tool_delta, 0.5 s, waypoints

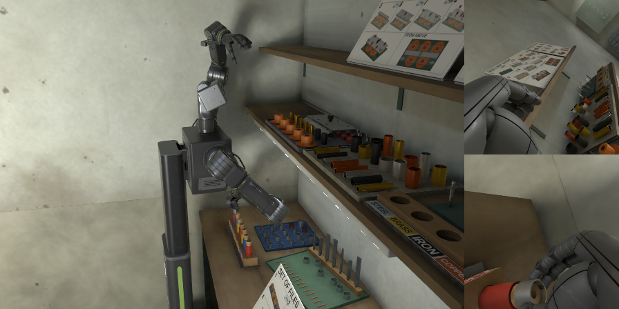R -5 896 1802, 24 95 22, -59 -4 80, 21, tips 13 19 105, 20 53 105, 6 53 106, -8 36 47, -18 35 43. L 27 115 1536, 42 80 -44, -37 59 72, 81, tips 13 10 103, 18 -89 104, 3 -90 105, -11 -90 102, -24 -88 86. Base. Camera 1816, -1 32 95, 100 2 0

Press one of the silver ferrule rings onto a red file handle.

R502499508500500500485t501516496i499494498m499491496r500500499l500500500 L500500500500500500500 B500500500
